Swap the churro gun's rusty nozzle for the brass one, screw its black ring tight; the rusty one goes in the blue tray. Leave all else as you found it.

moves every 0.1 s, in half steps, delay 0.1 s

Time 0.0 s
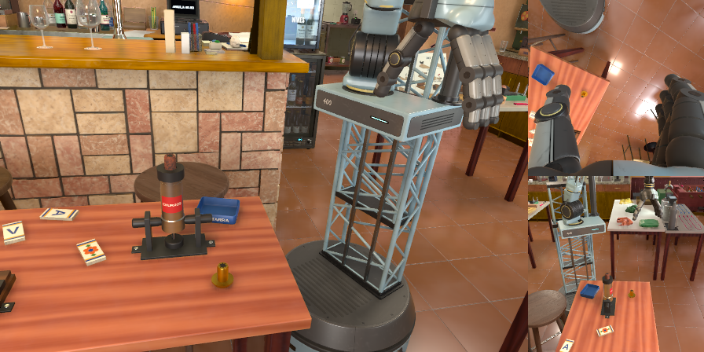C525 R570537408500600500559500419152t500408676i530590678m500590678r470590678e578423514

hold
R486500504500514500500t500503500i500497500m500497500r500497500
R463500511500534500500t500507500i500493500m500493500r500493500
R441500519500556500500t500510500i500490500m500490500r500490500
R427502522500572500500t500510500i500489500m500489500r500489500
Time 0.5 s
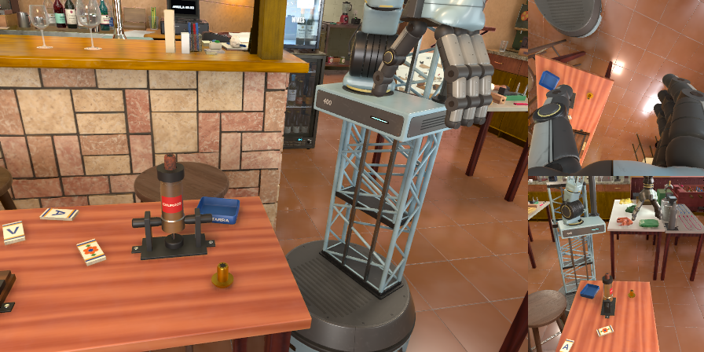C525 R565537409500600501545501411149t500413677i530585679m500585679r470585679e578423514

R419502524500580500500t500509499i500490499m500490499r500490499
R416504525500582500500t500508499i500490499m500490499r500490499
R416506525500582500500t500507500i500490500m500490500r500490500
R419508524500582500500t500506500i500489500m500489500r500489500
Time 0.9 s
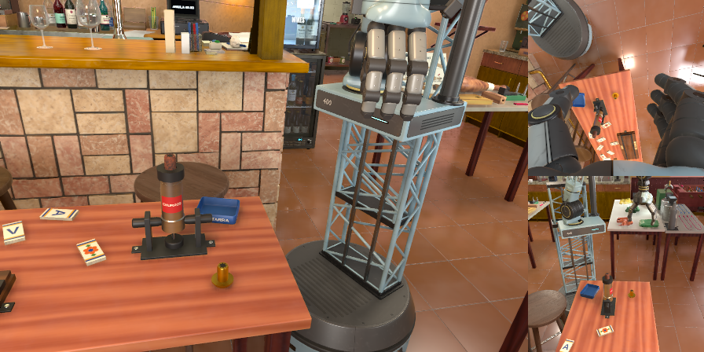C525 R548538414500600500488500401125t500423676i530571678m500571678r470571678e576422516

R419508524499582502500t500507500i500489500m500489500r500489500
R418510526499580502500t500508500i500488500m500488500r500488500
R418510526500580500500t500509499i500488500m500488500r500488500
R419512524500582500500t500509499i500488500m500488500r500488500
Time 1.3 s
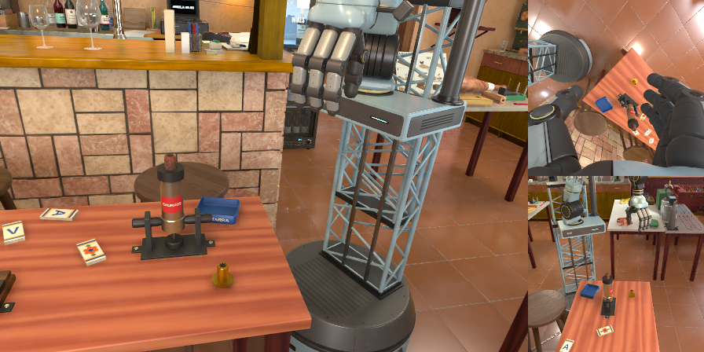C525 R531540419500600500435500424104t500431676i530558678m500558678r470558678e573423516

R419512524502582501500t500509500i500495500m500495500r500495500
R418514526502580501500t500510500i500496500m500496500r500496500
R419516524499580502500t500510500i500498500m500498500r500498500
R419516524499582502500t500499500i500499500m500499500r500499500
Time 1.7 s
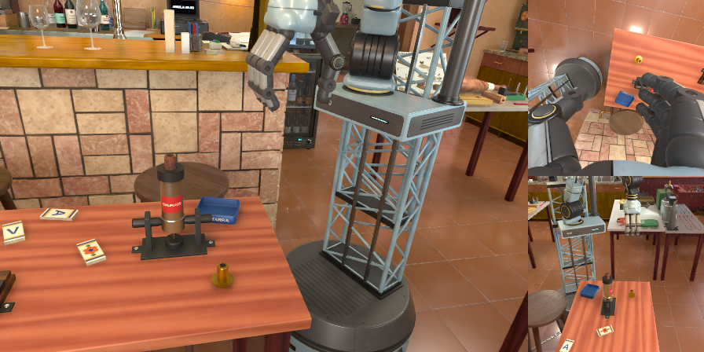C525 R514543424501600501403501474086t500441676i530550678m500550678r470550678e570424513

R420516525499582502500t500506500i500494500m500494500r500494500e488512472
R420520523500582500500t500501500i500499500m500499500r500499500
R420522523500580500500t500505500
R419522524500580500500t500505500
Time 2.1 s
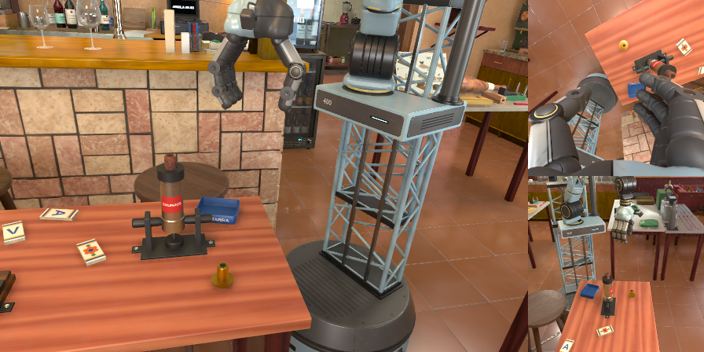C525 R497547429501600500406501533079t500445676i530547678m500547678r470547678e567426508

R420522525499582502500t500508500i500497500m500497500r500497500
R423524525501582503500t500501500i500501500m500501500r500501500
R424526523502582501500t500502500i500499500m500499500r500499500
R422528522500580500500t500499500i500502500m500502500r500502500
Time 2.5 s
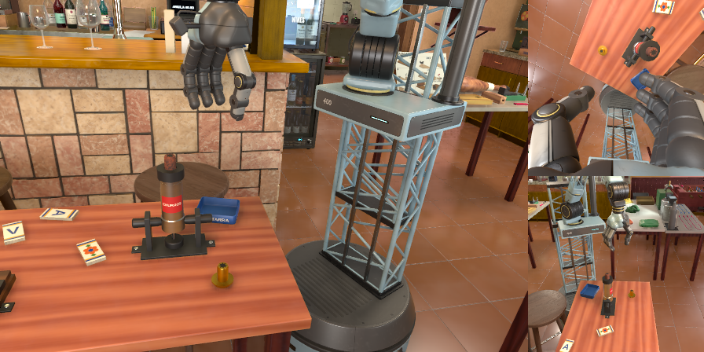C525 R481551434500600500441500581074t500450676i530547678m500547678r470547678e562431500

R421532524499580502500
R424536523499582502500
R432538521499578502500
R442540517500570500500
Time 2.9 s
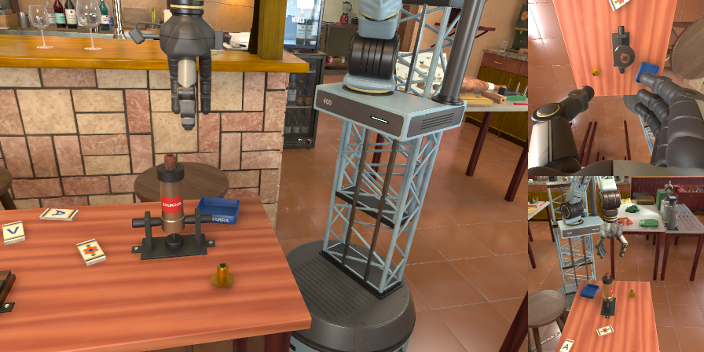C525 R465558439501600500496500600075t500450676i530548678m500548678r470548678e555437491

R457536514502552501500
R474528508501530503500
R491518504499514502500
R498508503
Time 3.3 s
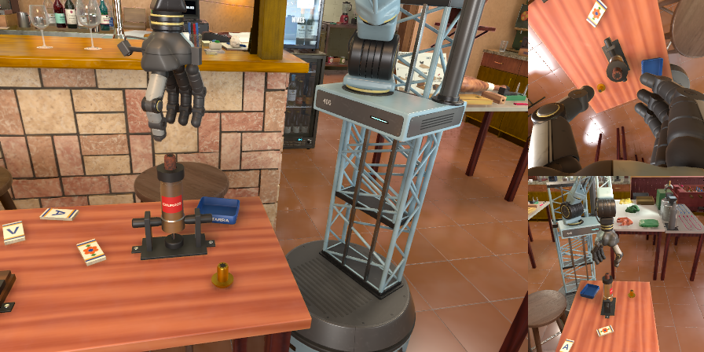C525 R457565441500600500529500596075t500450676i530548678m500548678r470548678e551444484

hold
R500500500
hold
R500500500
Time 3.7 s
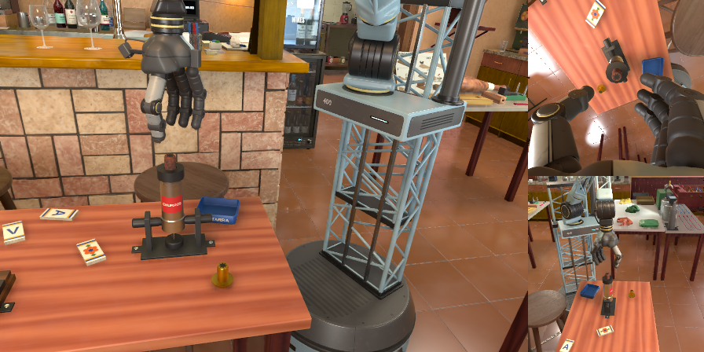C525 R457566441500600500530500595075t500450676i530548678m500548678r470548678e550444484

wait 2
R500504500t500501500
R492520502i500499500m500499500r500499500
R485540505t500505500i500497500m500497500r500497500
R486568504t500501500i500499500m500499500r500499500
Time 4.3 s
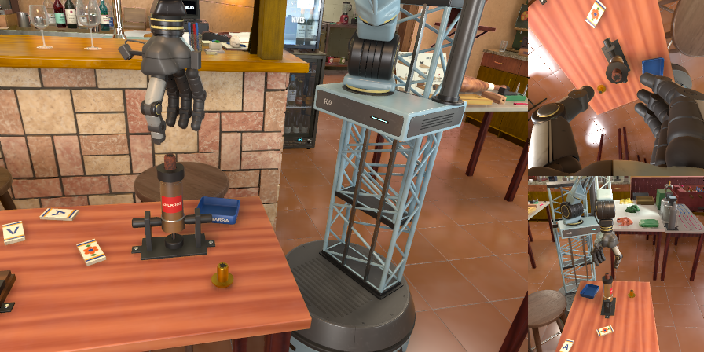C525 R456568442500600500530500596075t500450676i530548678m500548678r470548678e550445483

R492586502t500506499i500497500m500497500r500497500
R497584501t500499500i500499500m500499500r500499500
R500568500t500499500
R502546501t500498500
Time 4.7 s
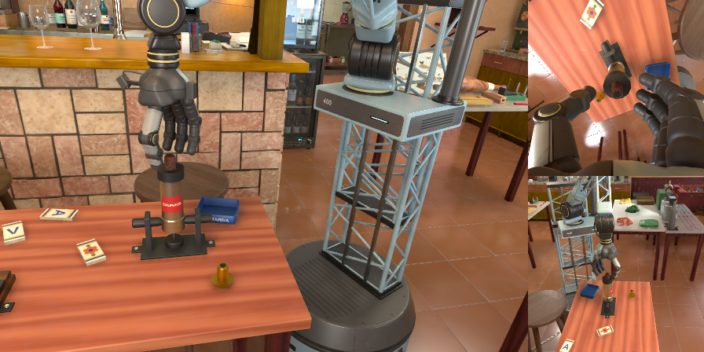C525 R454583442501600500530500596069t500453676i530546678m500546678r470546678e544451478

R502528501
R500514500
hold
R500502500
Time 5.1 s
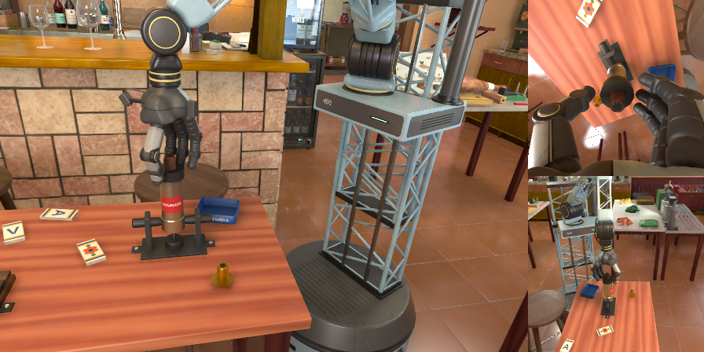C525 R454590442500600500530500596071t500452676i530546678m500546678r470546678e542454476

hold
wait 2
Rt500503500i500497500m500497500r500497500
R500502500t500507500i500493500m500493500r500493500
R500502500500498500500t500510500i500490500m500490500r500490500
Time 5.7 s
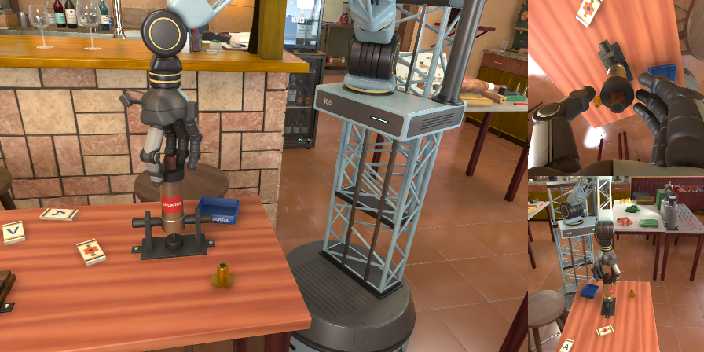C525 R454591442500600500530500596069t500452676i530545678m500545678r470545678e542454476

Rt500512500i500488500m500488500r500488500
R499500502500498500500t500512500i500488500m500500499r500488500
R500500500500496500500t500501500i500501500m500499500r500501500
R500500500500490500500t500506498i500500499m500495499r500500499
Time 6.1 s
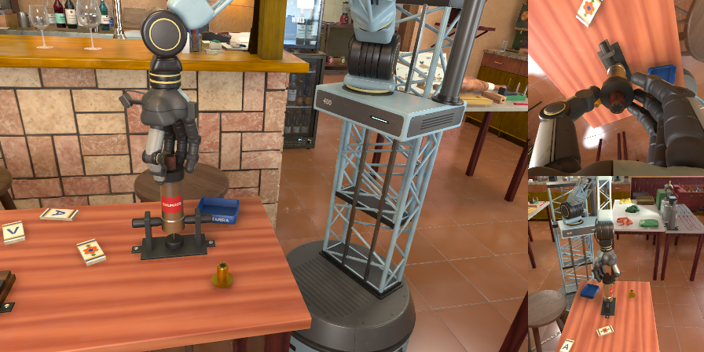C525 R454591442500600500528500596055t500462676i530532678m500540678r470532678e542454476

R501500503500480500500t500513496i500497498m500488498r500497498
R499498502500466500500t500518495i500493498m500486498r500493498
R500498500500450500500
R501498503500428500500t500520494i500493499m500483497r500493499
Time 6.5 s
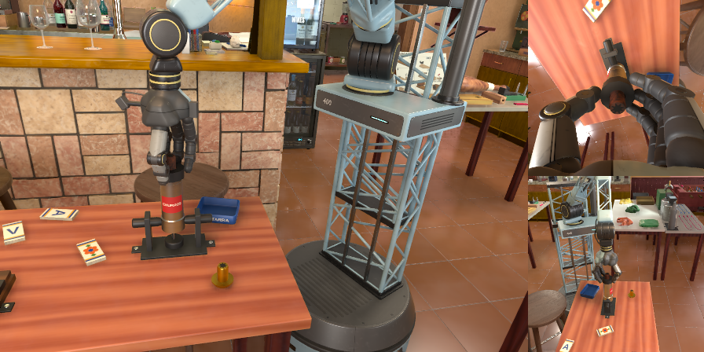C525 R454591442500600500510500600052t500464675i530529676m500540678r470529676e541454478

R502498504500412500500t500520494i500494499m500481496r500493499
R501498505499406502500
R500498504500404500500
R500498504500402500500
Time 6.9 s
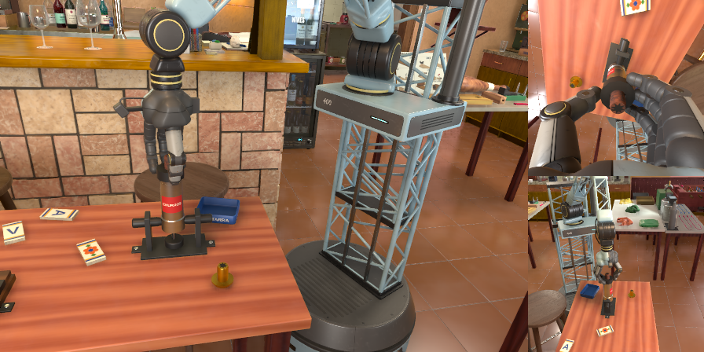C525 R455591442500600500450500587052t500464675i530525676m500539678r470527676e536451483

R500498504500402500500
R499498506498404499500
R497498505498404499500
R497498505500402500500
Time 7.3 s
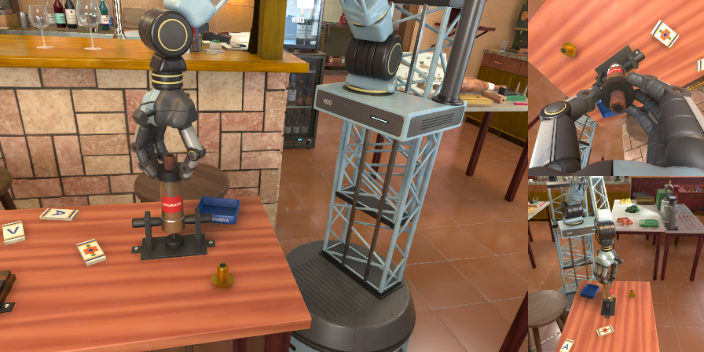C525 R455591442500600500406500535052t500464675i530525676m500539678r470527676e531449490

R497498505500402500500
R497498505500404500500
R495498504500404500500
R495498504500402500500
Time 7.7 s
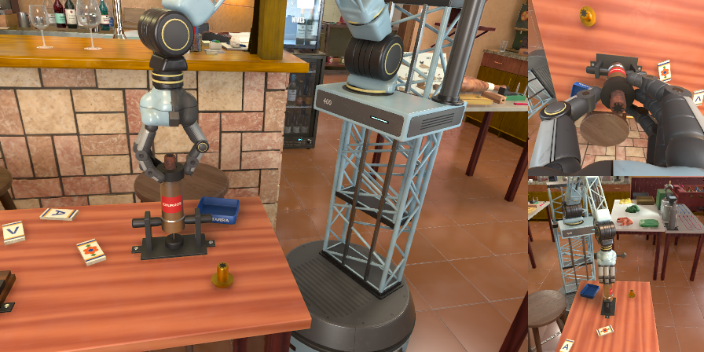C525 R455591442500600500406500466052t500464675i530525676m500539678r470527676e525448497

R495498504500402500500
R495498504500404500500
R494498503500404500500
R495498501500404500500
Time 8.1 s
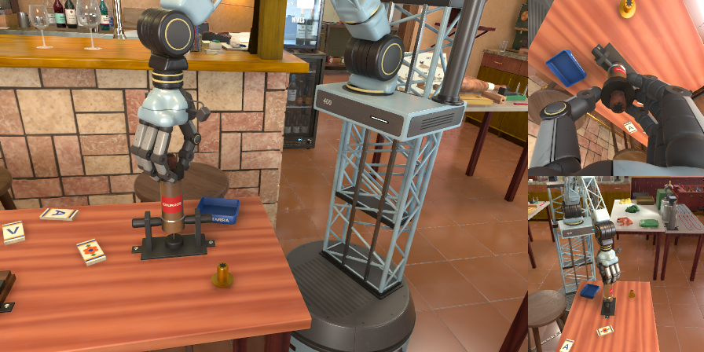C525 R455591443500600500450500414052t500465675i530525676m500540678r470527676e520448504

R495498501500402500500
R495498501500402500500
R495498501500404500500
R496498500500404500500
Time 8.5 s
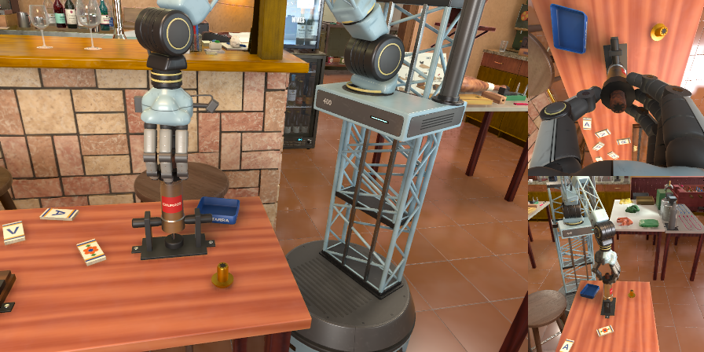C525 R455591443500600500517500402052t500465675i530525676m500540678r470527677e514449511

R496498500502404501500
R496498500502402501500
R498498499500402500500
R498498499500404500500
